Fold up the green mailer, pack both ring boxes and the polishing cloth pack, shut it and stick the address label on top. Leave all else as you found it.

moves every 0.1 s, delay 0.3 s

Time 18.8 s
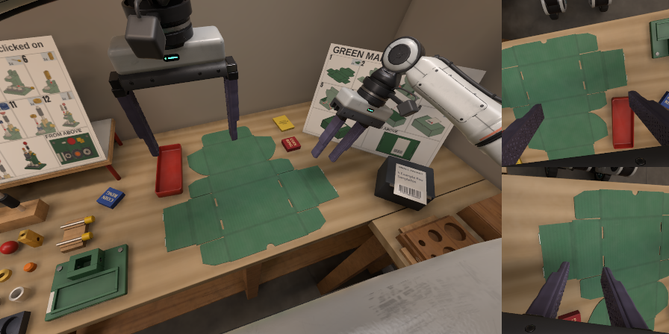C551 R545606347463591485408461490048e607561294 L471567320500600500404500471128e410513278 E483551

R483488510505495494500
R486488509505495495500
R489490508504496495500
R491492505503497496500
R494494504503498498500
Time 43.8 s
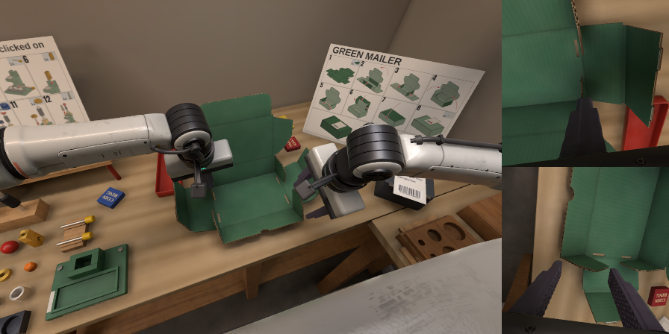C551 R529614319488595529470469590070e611557291 L468619333494596526405503469000e407540279 E483551

R495499515499500500500e494498507
R494499519497500500500
R494502520494500498500
R494504520493500497500
R495506521493500498500
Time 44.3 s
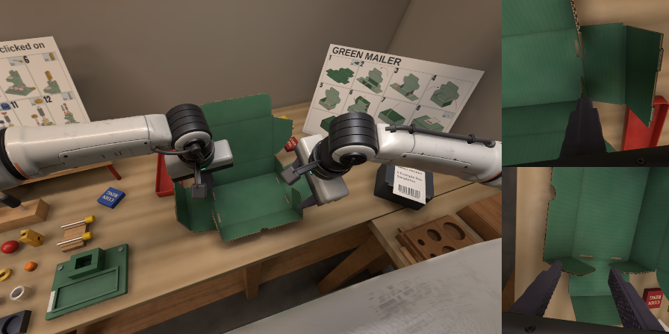C550 R525615327489595528471470591070e606560297 L468619333494596527405503469000e407541280 E483551

R495508520492500498500
R495511519492500498500
R495513518492500498500
R497516512491500497500
R499518506490500496500 L497510500498499500500
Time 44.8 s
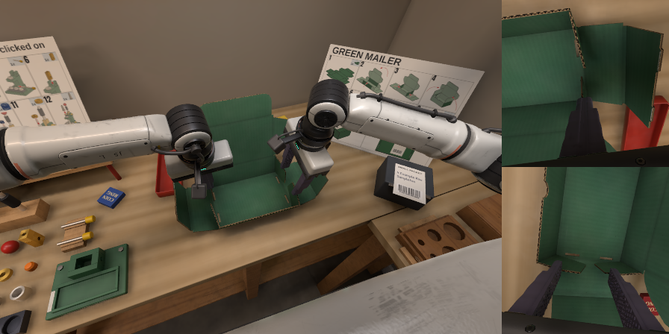C551 R522616337494599514470485594070e597561303 L468619333494596527405503469000e407541279 E483551

R500516502493500497500 L497492496497494497500
R501516502 L496472491496490494540
L488464486496488493540
L476471482496487492540
L464485480496488492540
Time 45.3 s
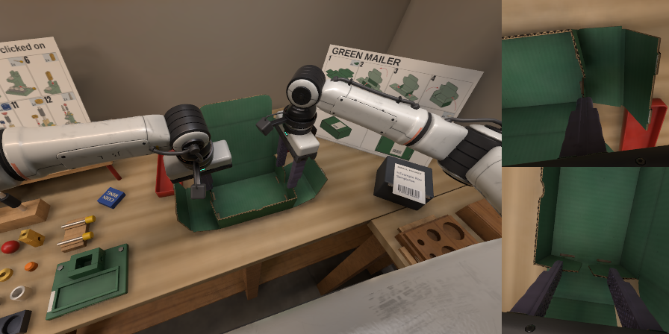C550 R521618342499600499469500595068e588562309 L467617332495597525406504465000e406540279 E483551

L456496479496488492540
L455502479495487492536
L457506479495487492500
L465518479496488492500
L475528481497489493500
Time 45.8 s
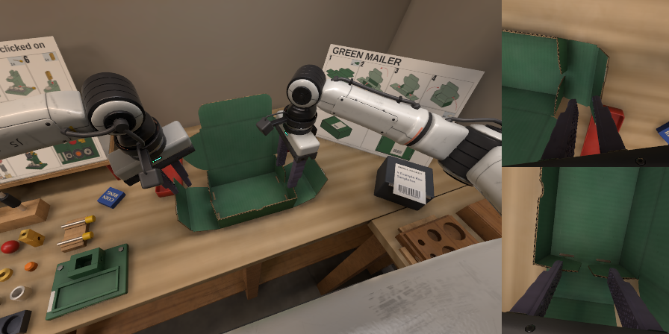C551 R521618342498600500470499595068e588562308 L452604321505598520418515444034e387536266 E483551

L487521489497493496500
hold
L500502502
hold
hold
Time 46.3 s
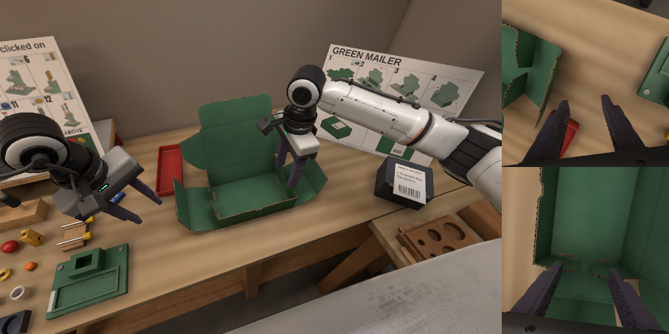C550 R521618342498600500470499595068e588562308 L436613310514598516434521428048e373541248 E483551

hold
L500502503
L500502504
L501502504
hold
hold
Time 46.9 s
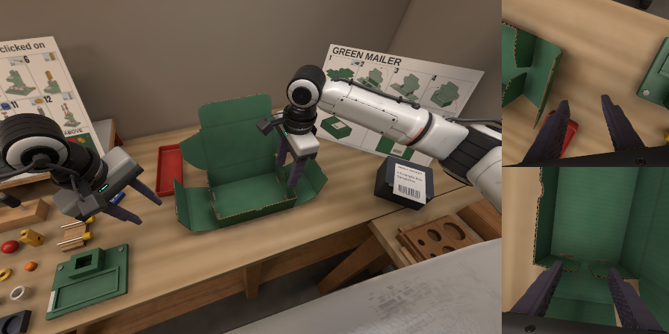C551 R521618342498600500470499595068e588562308 L436613311514598515434521428048e373541248 E483551

R502516500497500499481 L498504503
R502517499 L494518512501504499500
R502518498 L493531521502508498500
R502517497498500500500 L510526520506511493500
R502515498 L531515515510513488500e500513496
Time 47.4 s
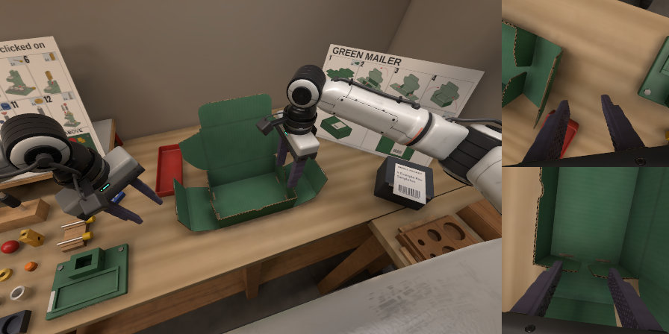C551 R521618342498600500470499595068e588562308 L435614312514598516434521428048e373541248 E483551

L540512511514515482500e497517488
L539512509516516478500
L535510508514515476500
L533507507512515478500
L529498507507515486500
